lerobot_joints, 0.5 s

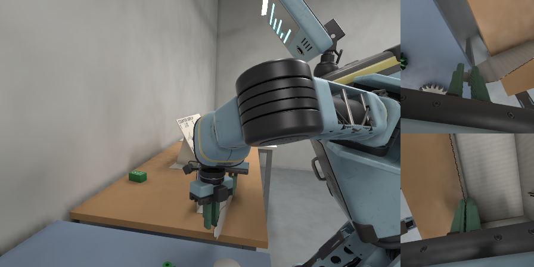R joints 104 27 -101 117 -107 63 2, 383 -14 34, 0 30 -95, 100 -1 0, 1. L joints 129 55 -124 124 -95 68 30, 401 264 62, -1 1 -100, -61 -80 0, 13. Torso joints 422. Base. Camera 281 831 407, 26 -95 -17, -96 -27 2
{"right_j1.pos": 104.2, "right_j2.pos": 27.3, "right_j3.pos": -100.8, "right_j4.pos": 116.6, "right_j5.pos": -106.6, "right_j6.pos": 63.1, "right_j7.pos": 2.4, "right_grip.pos": 1, "left_j1.pos": 129.4, "left_j2.pos": 55.2, "left_j3.pos": -123.8, "left_j4.pos": 124.0, "left_j5.pos": -95.2, "left_j6.pos": 68.0, "left_j7.pos": 29.9, "left_grip.pos": 12, "t1.pos": 421.8, "forward.pos": 0.0, "left.pos": 0.0, "turn_left.pos": 0.0}

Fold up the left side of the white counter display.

{"right_j1.pos": 104.3, "right_j2.pos": 27.2, "right_j3.pos": -100.9, "right_j4.pos": 116.5, "right_j5.pos": -106.5, "right_j6.pos": 63.3, "right_j7.pos": 2.4, "right_grip.pos": 0, "left_j1.pos": 134.2, "left_j2.pos": 57.2, "left_j3.pos": -121.8, "left_j4.pos": 128.9, "left_j5.pos": -91.3, "left_j6.pos": 72.1, "left_j7.pos": 39.4, "left_grip.pos": 0, "t1.pos": 421.0, "forward.pos": 0.1, "left.pos": 0.0, "turn_left.pos": 0.0}
